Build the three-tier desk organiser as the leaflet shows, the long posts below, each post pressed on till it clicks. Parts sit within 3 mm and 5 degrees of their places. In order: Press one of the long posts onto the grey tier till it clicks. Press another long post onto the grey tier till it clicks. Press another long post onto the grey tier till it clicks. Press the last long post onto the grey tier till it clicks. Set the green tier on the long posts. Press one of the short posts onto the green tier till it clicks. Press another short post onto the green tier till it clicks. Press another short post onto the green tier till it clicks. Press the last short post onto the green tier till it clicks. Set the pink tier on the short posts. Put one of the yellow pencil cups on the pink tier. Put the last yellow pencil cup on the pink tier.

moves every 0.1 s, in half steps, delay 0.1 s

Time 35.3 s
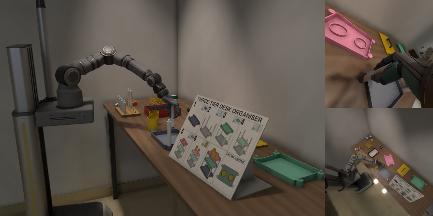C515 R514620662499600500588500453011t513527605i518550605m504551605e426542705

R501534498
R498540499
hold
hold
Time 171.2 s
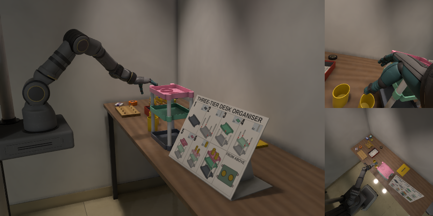C515 R484590677529583548596478481076t513495605i518584606m503584606e416521597

R515604589515516529500
R516604585511514525500
R513594570509512518500
R509578549506508511500
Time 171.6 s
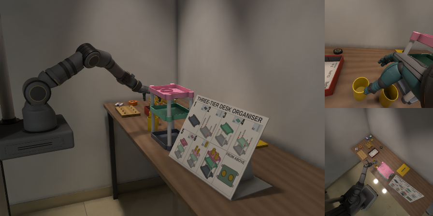C515 R486606692519583553596496472076t513495605i518584606m503584606e422538609

R505554527
R502530511
hold
hold
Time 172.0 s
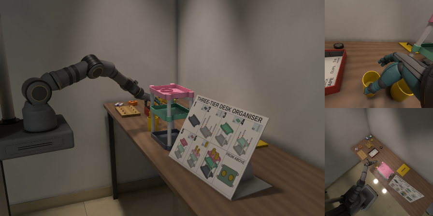C515 R487615697517582554595500469076t513495605i518584606m503584606e422545612

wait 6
R500498498
hold
hold
R502518500500502500500t500504500i500496500m500496500
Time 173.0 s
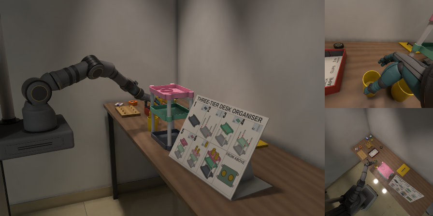C515 R487615697518582554595500469076t513495605i518584606m503584606e422545612

R504540503
R505560505t500501500i499500500m500501500
R505564507t500504500i500498500m500499499
R505556507t500500499i500499500
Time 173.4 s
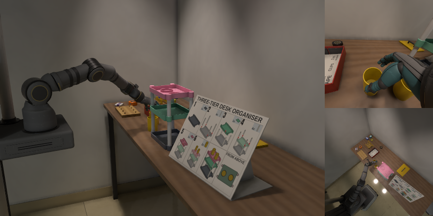C515 R487622697518582554595500469071t513499605i518581606m503582606e422551615

R503542505t500503500i500498500m500498500
R502526502t500499500
Rm500499500
hold
